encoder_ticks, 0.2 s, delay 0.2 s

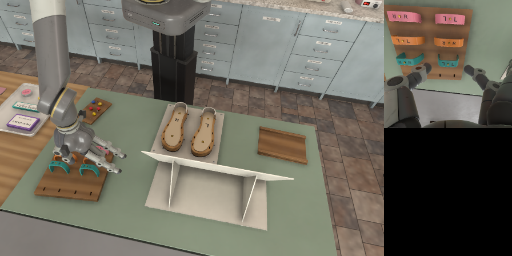R joints 4 64 24 84 -47 46 -92, 659 133 101, 0 0 -100, -43 90 0, 73, tips 0 -49 175, 30 125 157, 0 47 178, -30 124 158. Torso joints 958. Base. Camera 919 665 847, -59 -30 -75, -51 86 6
2088,2774,2315,3009,1516,2566,1006,73,0,-49,175,30,125,157,0,47,178,-30,124,158,958,0,0,2048

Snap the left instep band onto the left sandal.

2088,2799,2314,2994,1514,2557,1000,74,0,-49,175,30,124,157,0,47,178,-30,125,157,958,0,0,2048
